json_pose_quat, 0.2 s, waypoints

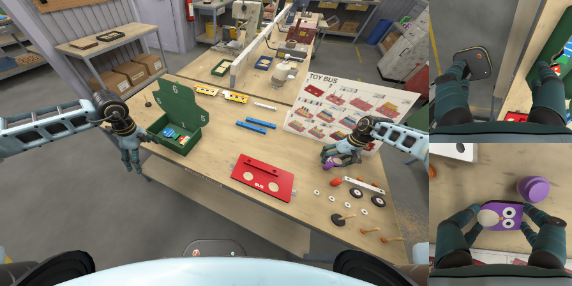R 483 -560 866, 0 0 -100, 28 96 0, 66, tips 19 -39 131, 19 43 131, -19 42 131, -19 -40 131. L 433 267 991, 0 0 -100, 97 -23 0, 112, tips 19 66 131, 19 -66 131, -19 -66 131, -19 66 131. Base. Head 0 52. Camera 129 -1 1444, 62 0 -79, 0 -100 0
{"right": {"position": [0.483, -0.560, 0.866], "rotation": [0.000, 0.139, 0.990, -0.001], "gripper": 0.066, "thumb": [0.019, -0.039, 0.131], "index": [0.019, 0.043, 0.131], "middle": [-0.019, 0.042, 0.131], "ring": [-0.019, -0.040, 0.131]}, "left": {"position": [0.433, 0.267, 0.991], "rotation": [0.000, -0.784, -0.620, -0.001], "gripper": 0.112, "thumb": [0.019, 0.066, 0.131], "index": [0.019, -0.066, 0.131], "middle": [-0.019, -0.066, 0.131], "ring": [-0.019, 0.066, 0.131]}, "base": [0.000, 0.000, 0.000], "head": [-0.002, 0.902]}

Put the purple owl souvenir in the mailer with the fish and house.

{"right": {"position": [0.483, -0.559, 0.913], "gripper": 0.051, "thumb": [0.019, -0.027, 0.130], "index": [0.019, 0.021, 0.128], "middle": [-0.019, 0.020, 0.128], "ring": [-0.019, -0.020, 0.128]}, "left": {"position": [0.432, 0.266, 0.991], "rotation": [0.000, -0.782, -0.623, -0.003]}, "base": [0.000, -0.001, 0.000], "head": [-0.003, 0.902]}
